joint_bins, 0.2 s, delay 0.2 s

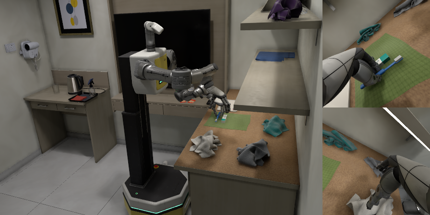R joints 80 54 -75 119 -126 90 -81, 554 -131 211, 0 0 -100, 96 -28 0, 104, tips 9 -10 133, 25 112 135, 7 113 135, -11 113 131. L joints 4 25 -37 129 -2 -86 42, 485 172 33, 2 0 -100, -100 7 -2, 10, tips 16 -38 134, 24 -64 135, 6 -63 135, -11 -61 131. Torso joints 765. Base. Camera 884 -1787 887, -37 85 -36, 92 38 -7

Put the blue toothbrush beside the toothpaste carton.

128 128 128 128 128 128 128 255 128 128 128 128 128 128 128 128 128 128 128 128 127 128 128 126 127 130 128 0 128 128 128 128 128 128 128 128 128 128 128 128 128 128 128 128
